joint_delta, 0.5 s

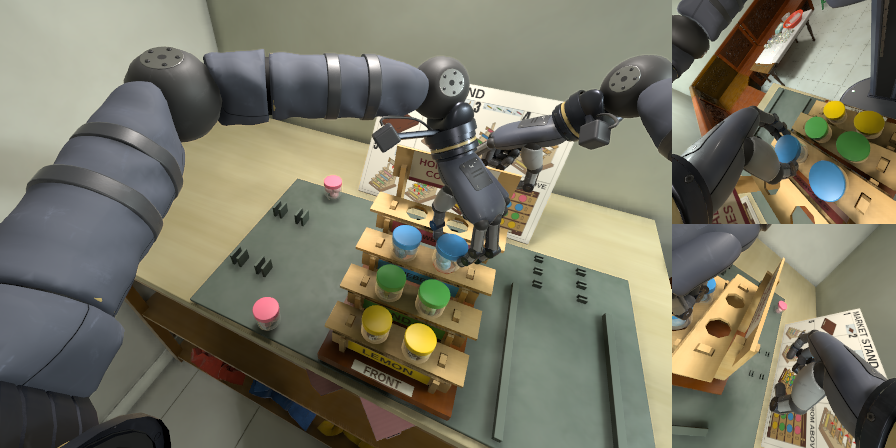R joints 90 21 -83 57 111 -68 -44, 661 -60 999, 0 0 -100, 26 97 0, 26, tips 16 19 107, 16 75 108, 6 43 74, -10 40 66, -21 39 60. L joints 100 21 -99 81 -46 71 110, 487 -12 996, 0 1 -100, 54 84 1, 38, tips 15 -19 124, 24 -72 126, 6 -72 125, -10 -42 56, -22 -41 51. Torso joints 661. Base. Head 22 46. Camera 125 30 1374, 64 26 -72, 38 -93 0

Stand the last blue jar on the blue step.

R500500500500500500500501t500500500i500500500m500500500r500500500l500500500 L490500495502494490496485t500488498i499507499m500505499r500500500l501501501 B500500500
